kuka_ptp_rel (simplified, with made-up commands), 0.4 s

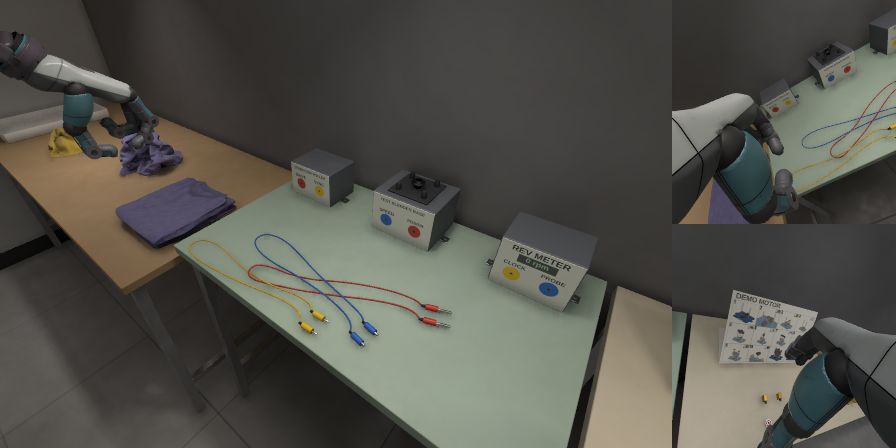R joints 153 57 -80 100 74 -111 68, 714 -366 1270, 0 0 -100, 82 -57 0, 119, tips 21 -14 152, 30 130 154, 6 130 155. L joints 42 90 39 107 94 -98 21, 535 566 1227, -1 -6 -100, -100 -4 1, 12, tips 24 -35 133, 26 -81 135, 8 -54 93. Torso joints 309. Base. Camera 340 -84 1485, 61 51 -60, 63 -77 -1

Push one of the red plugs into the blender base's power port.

R: PTP_REL {A1 0.51, A2 0.05, A3 -0.74, A4 0.01, A5 0.27, A6 0.33, A7 0.11}
L: PTP_REL {A1 8.32, A2 -2.98, A3 -10.13, A4 -0.44, A5 -0.24, A6 1.18, A7 4.11}
L: GRIP(11.7)
